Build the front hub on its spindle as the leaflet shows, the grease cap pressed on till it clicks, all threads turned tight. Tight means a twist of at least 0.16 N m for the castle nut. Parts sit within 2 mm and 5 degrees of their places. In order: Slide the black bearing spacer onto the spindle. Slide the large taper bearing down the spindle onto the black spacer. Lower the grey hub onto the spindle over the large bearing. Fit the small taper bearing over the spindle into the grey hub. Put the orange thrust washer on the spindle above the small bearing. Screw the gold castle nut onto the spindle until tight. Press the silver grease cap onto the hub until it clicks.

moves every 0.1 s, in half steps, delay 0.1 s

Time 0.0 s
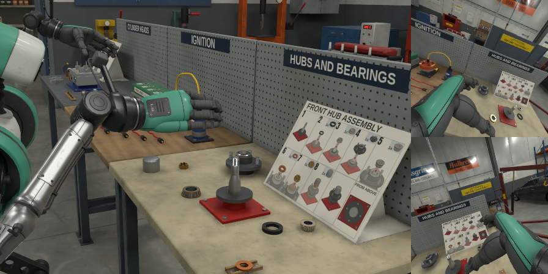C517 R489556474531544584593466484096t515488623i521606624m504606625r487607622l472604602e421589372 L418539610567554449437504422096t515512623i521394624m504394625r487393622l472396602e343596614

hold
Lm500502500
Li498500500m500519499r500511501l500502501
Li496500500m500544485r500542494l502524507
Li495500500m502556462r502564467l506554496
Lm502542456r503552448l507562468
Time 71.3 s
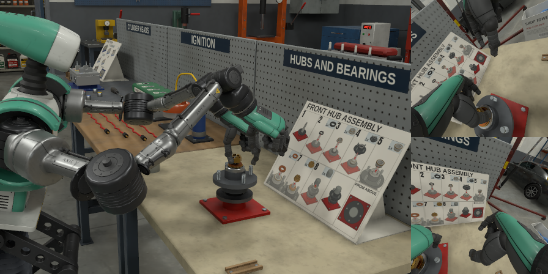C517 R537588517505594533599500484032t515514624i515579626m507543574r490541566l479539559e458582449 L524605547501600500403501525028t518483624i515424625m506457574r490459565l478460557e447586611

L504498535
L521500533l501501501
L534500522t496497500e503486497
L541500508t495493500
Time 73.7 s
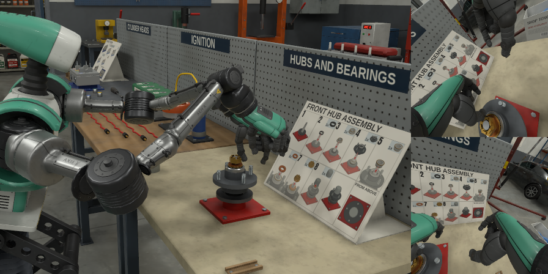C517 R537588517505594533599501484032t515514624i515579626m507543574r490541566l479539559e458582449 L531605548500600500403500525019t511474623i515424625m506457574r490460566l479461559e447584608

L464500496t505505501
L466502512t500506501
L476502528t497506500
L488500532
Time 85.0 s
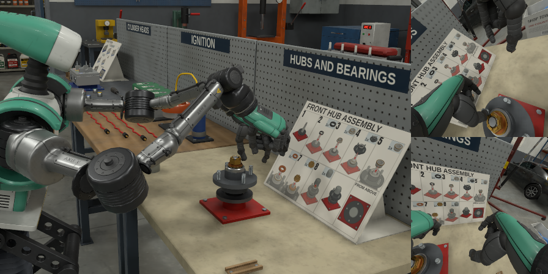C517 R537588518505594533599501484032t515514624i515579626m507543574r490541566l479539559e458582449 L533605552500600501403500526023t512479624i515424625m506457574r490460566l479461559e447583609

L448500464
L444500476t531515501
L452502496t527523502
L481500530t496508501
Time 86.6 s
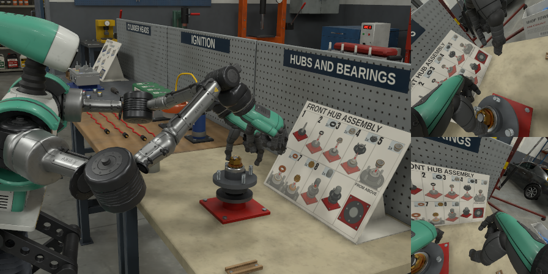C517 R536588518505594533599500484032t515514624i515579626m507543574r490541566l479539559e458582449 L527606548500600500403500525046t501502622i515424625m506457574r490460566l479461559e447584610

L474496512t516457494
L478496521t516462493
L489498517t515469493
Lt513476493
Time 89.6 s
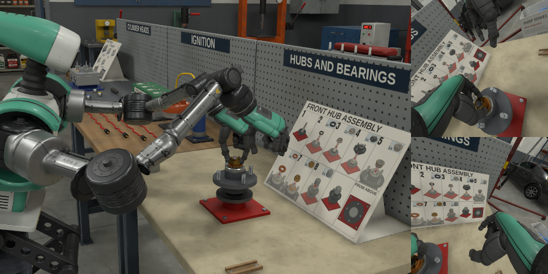C517 R537588518505594533599500484032t515514624i515579626m507543574r490541566l479539559e458582449 L521606551500600500404500528013t515475624i515437625m506456566r491460558l479460553e445587618

L500500500501540502500m500499498r499499499l500499499
L501500497501540502500
L500500496500540500500
L499500496498536501500t498457479r500499499l500499499
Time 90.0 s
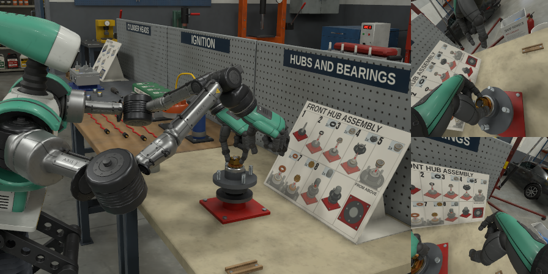C517 R537588518505594533599500484032t515514624i515579626m507543574r490541566l479539559e458582449 L521606552500600500414500551013t521474624i515437625m506456563r490459557l479459551e445588619

L498500494498526501500
L500500500502490499500t494458480i509544474r500499499
Lt501457479i507534479m500499500r500499499
hold
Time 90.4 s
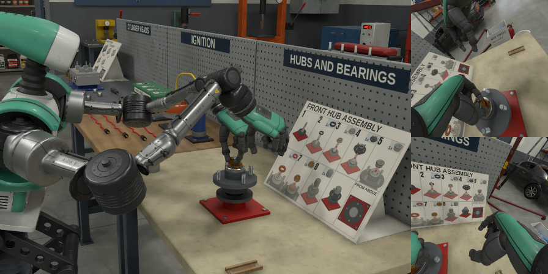C517 R536588517505594534599500484032t515514624i515579626m507543574r490541566l479539559e458582449 L520606550500600500422500562008t516473624i517445623m506456563r490458556l478458551e445589619

hold
L510498511500498500500
L510498511500504500500
L511498513500518500500
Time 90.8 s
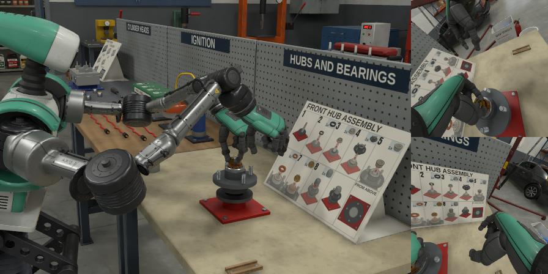C517 R537588517505594534599500484032t515514624i515579626m507543574r490541566l479539559e458582449 L520606550500600500419500559008t515473624i517445623m506455563r490457556l478458550e445589619

L511498513502530499500
L511498513502536499500
L511498513502538499500
L511498513500538500500
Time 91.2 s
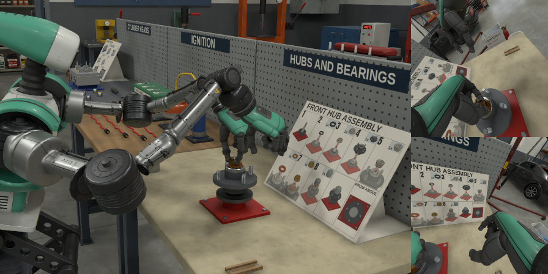C517 R537588517505594534599500484032t515514624i515579626m507543574r490541566l479539559e458582449 L520606550500600500432500573008t518473624i517445623m506455563r490457556l478458550e445589618

L511498513500538500500
L510498511499538498500
L510498511502538499500t495459479
L510498511502538499500
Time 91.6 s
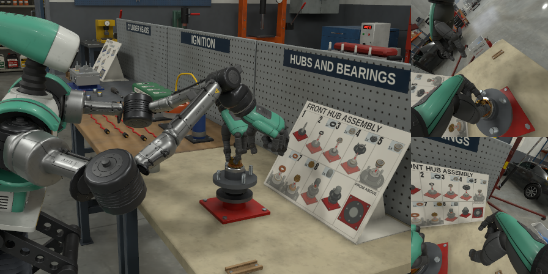C517 R537588517505594534599500484032t515514624i515579626m507543574r490541566l479539559e458582449 L520606550500600499454500589006t524471624i516444624m506455563r490457556l478458550e446588614

L510498511502538499500t491460479i507534478
L510498511502540499500
L511498513502536499500t487462480i507535477e506460466
L510498511503526501500t493463481i508535478e504460471
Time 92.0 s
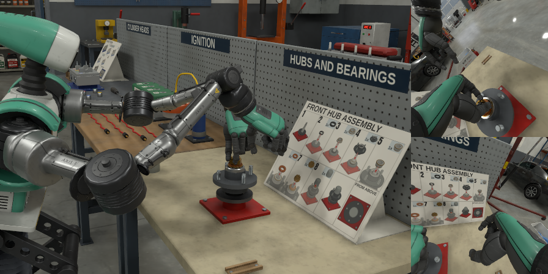C517 R537588517505594534599500484032t515514624i515579626m507543574r490541566l479539559e458582449 L520606550500600499480501598004t529468623i516444624m506455563r490457556l478458550e447584608

L511498513503516501500e502466476
L503502503500496500500e499508503
Lt492482490i508537476e497518516
L496500512t494489494i508534478
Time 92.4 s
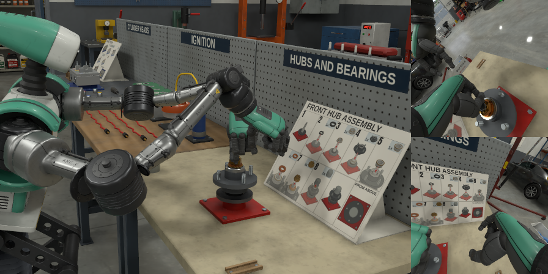C517 R537588517505594534599500484032t515514624i515579626m507543574r490541566l479539559e458582449 L521606549500600499492501600000t526443613i517448622m506455563r490457556l478458550e448580604

hold
Lt494488493i508535477
Lt494487493
Lt493491496i507531481m500500498r499499499l500499499
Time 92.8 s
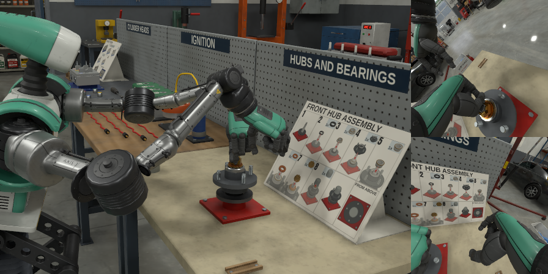C517 R537588517505594534599501484032t515514624i515579626m507543574r490541566l479539559e458582449 L521606549501600499489501599000t527444614i517449623m506455563r490457556l478458550e448582605

Lt493498499i505524488m500499497r500499498l500499498
Lt492503501i503518492
L499498503500500500500t491510504i501511497m500499498r500499498l500499498
L499500503t490517506i499503501m500499498r499499498
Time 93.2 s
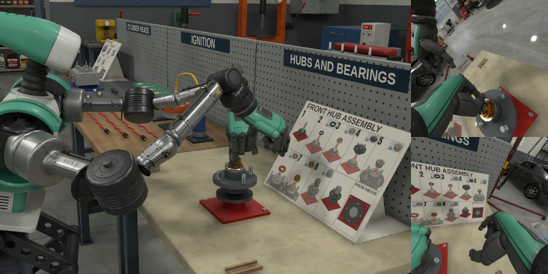C517 R537588517505594534599501484032t515514624i515579626m507543574r490541566l479539559e458582449 L520606549501600499489501599000t527446615i517448624m506454560r490456554l478457549e448581605

Lt491518506i499499501m500501502r499500501l500501501
Lm500502505r500501504l501502504
Lt492512504i499501500m500502506r500501505l501502505
Lm500501505r500501504l501502504
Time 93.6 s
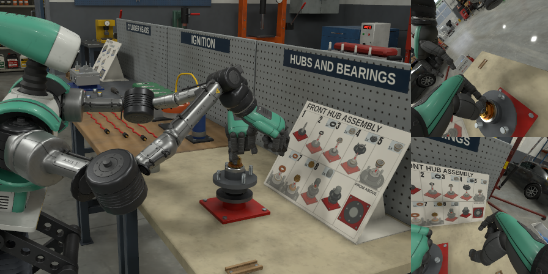C517 R537588518505594534599500484032t515514624i515579626m507543574r490541566l479539559e458582449 L520605548501600498490502599000t524454618i516447626m506455561r490457555l478458549e448581605

Li499503499m500501504r500501503l501501503
hold
L501500502500500500500
Lr500500501
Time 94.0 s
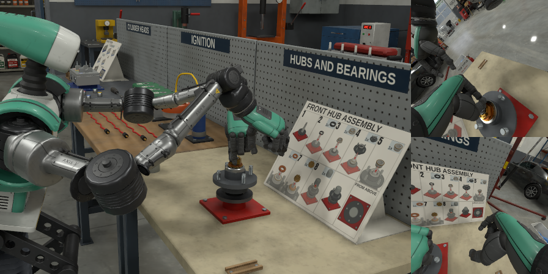C517 R537588517505594534599500484032t515514624i515579626m507543574r490541566l479539559e458582449 L520605548501600498490502599000t523455618i516447626m506456567r490458559l478460554e448581605

hold
Ll500500501
hold
L501500502500500500500
hold
Lt495506503
Li499502499
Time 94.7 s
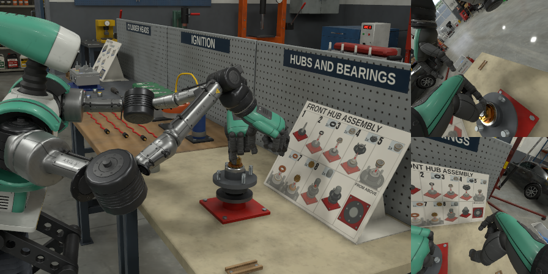C517 R537588517505594534599500484032t515514624i515579626m507543574r490541566l479539559e458582449 L519605547501600497491503600000t522459620i516448626m506456568r490458561l478460555e448582605

Lt495504502
Lt495506502i499499500m500500501r500501501
Lt495514503i498489502m500500504r500501503l501500502
Lt495522503i497479502m500500506r500502503l500500503
Lt495524503i498478500m500500502r500502503l500500502
Lt494527503m500500502r500500502l500500502
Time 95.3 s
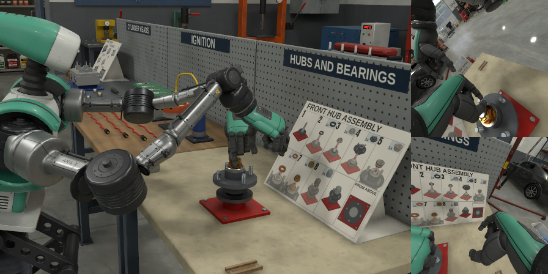C517 R537588517505594534599500484032t515514624i515579626m507543574r490541566l479539559e458582449 L519605546501600497491503600002t521462620i515434627m506457572r490460563l478460557e448582605

Lt492529504i500493499m500500502r500500502
L503502514t491531504m500500502
Lt490533504r500500501l500501501
Lt489533503
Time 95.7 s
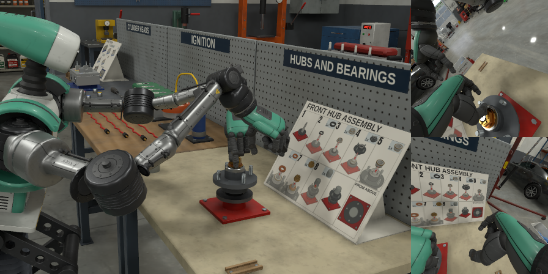C517 R537588517505594534599500484032t515514624i515579626m507543574r490541566l479539559e458582449 L519604545501600497491503600013t520468621i514424626m506457574r490460566l478460559e448582604

Lt489533502
Lt489534501l501500500
Lt488536500
Lt488538500
Lt488539499
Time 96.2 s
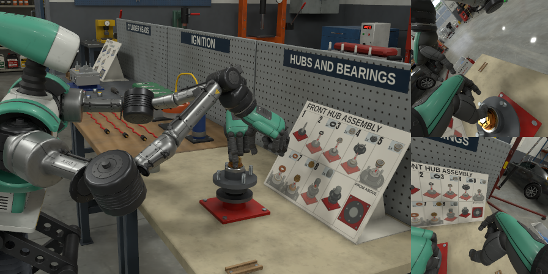C517 R537588517505594534599500484032t515514624i515579626m507543574r490541566l479539559e458582449 L519604544501600497491504600015t518470622i514424626m506457574r490460566l479461559e448581604

Lt487541498
Lt487541497
Lt487539497
Lt488537497
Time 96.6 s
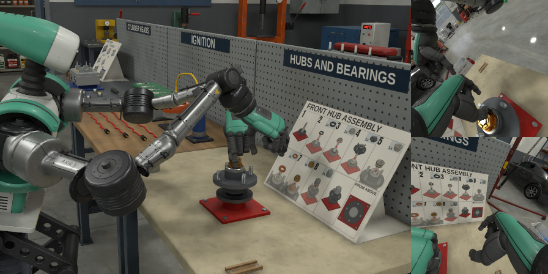C517 R537588516505594534599500484032t515514624i515579626m507543574r490541566l479539559e458582449 L518604543501600496491504600017t517473623i514424626m506457574r490460566l479461559e448581604

L511512536504488500500t488534498
L514516548505478502500t488532498
L514516550505470502500t489531499
L512516545503464501500t489532500
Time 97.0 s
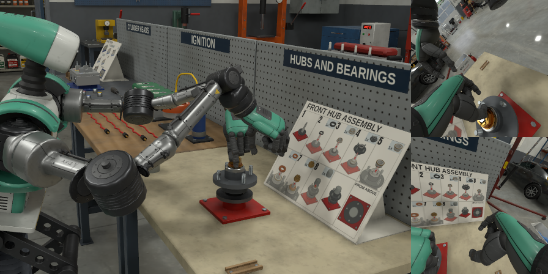C517 R537588516505594534599500484032t515514624i515579626m507543574r490541566l479539559e458582449 L519604545501600498483502599011t518467621i514424626m506457574r490460566l479461559e448583606

L509514537503460501500t489533501
L508514533503458501500t488533502
L510514526502460499500t486527501
L509518518501462502500t488520500
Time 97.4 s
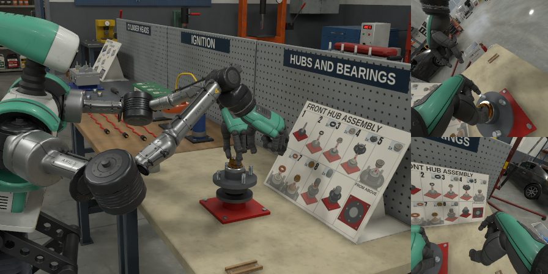C517 R536588518505594534599500484032t515514624i515579626m507543574r490541566l479539559e458582449 L519604550501600500457500591030t513485622i514424626m506457574r490460566l479461559e446586613

L504504500498462501500t502495501
L499498496500462500500t507489503
L495498498501462497500t507489503e496498518
L498498501499462498500
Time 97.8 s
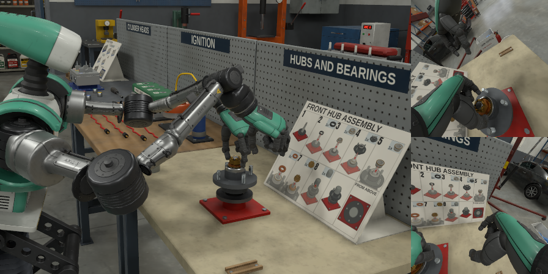C517 R537588518505594534599500484032t515514624i515579626m507543574r490541566l479539559e458582450 L520606550500600500435500576032t512487624i514424626m506457574r490460566l479461559e445588617

L501500502500462500500t502497500
L500500500500464500500
L499500498500464500500
L500498500500464500500
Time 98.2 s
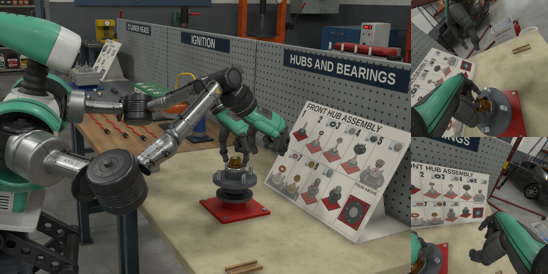C517 R537588518505594533599500484032t515514624i515579626m507543574r490541566l479539559e458582449 L520606550500600500418500557027t515482624i514424626m506457574r490460566l479461559e445588619

L500498500500462500500
L498498501502462499500
L499500498501468497500
L500500500500476500500
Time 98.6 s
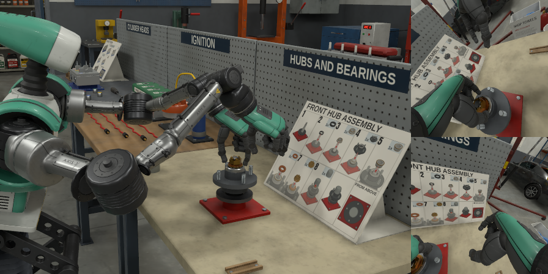C517 R537588517505594533599500484032t515514624i515579626m507543574r490541566l479539559e458582449 L520606550500600501406499533027t515482624i514424626m506457574r490460566l479461559e445587619

L500500500500484500500
hold
hold
L501498504
